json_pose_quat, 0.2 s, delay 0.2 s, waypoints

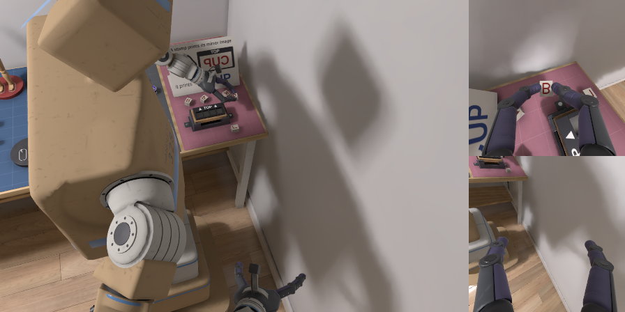R 254 -319 259, 55 53 -64, 82 -51 27, 126, tips 0 -74 146, 0 74 147. L 397 379 85, 78 -26 -57, -32 -95 0, 15, tips 0 15 145, 0 -16 146. Base. Camera 57 -499 1090, 22 51 -83, 95 -30 6
{"right": {"position": [0.254, -0.319, 0.259], "rotation": [0.085, -0.765, -0.487, -0.413], "gripper": 0.126, "thumb": [0.000, -0.074, 0.146], "index": [0.000, 0.074, 0.147]}, "left": {"position": [0.397, 0.379, 0.085], "rotation": [0.073, 0.875, -0.145, 0.456], "gripper": 0.015, "thumb": [0.000, 0.015, 0.145], "index": [0.000, -0.016, 0.146]}, "base": [0.000, 0.000, 0.000]}

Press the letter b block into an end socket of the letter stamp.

{"left": {"position": [0.389, 0.375, 0.090], "rotation": [0.108, 0.867, -0.214, 0.438], "gripper": 0.001, "thumb": [0.000, -0.014, 0.128], "index": [0.000, 0.026, 0.118]}, "base": [0.000, 0.000, -0.001]}
